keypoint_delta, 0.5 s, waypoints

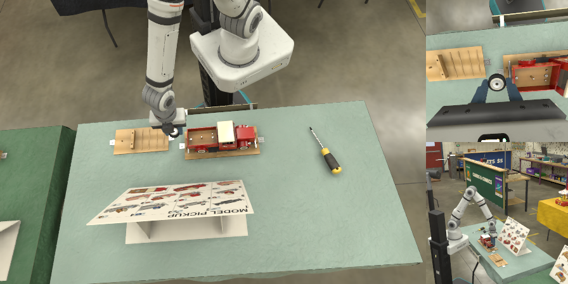R -186 781 383, -1 100 0, 100 1 6, 39. Base. Camera 892, -5 92 40, 100 6 0

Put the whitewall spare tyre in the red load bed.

R595508495506501500497500499 B500500500
